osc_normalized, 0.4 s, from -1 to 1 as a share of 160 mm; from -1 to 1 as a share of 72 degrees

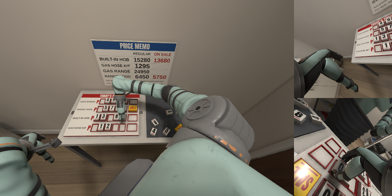R 414 -240 38, 0 0 -100, -70 71 0, 36, tips 13 15 104, 18 64 105, 4 64 105. L 396 81 218, 0 0 -100, -100 0 0, 81, tips 13 10 103, 18 -89 104, 3 -90 105. Base. Head -47 47. Camera 81 -60 631, 42 -50 -76, -73 -69 5

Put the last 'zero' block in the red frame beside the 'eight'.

[0.000, -0.003, -0.058, 0.000, 0.000, 0.000, 0.47, -0.006, -0.046, 0.008, 0.002, 0.032, 0.006, 0.000, 0.013, 0.003, 0.000, 0.000, 0.000, 0.000, 0.000, 0.000, -1.00, 0.000, 0.000, 0.000, 0.000, 0.000, 0.000, 0.000, 0.000, 0.000, 0.000, 0.000, 0.000, 0.000, 0.000]
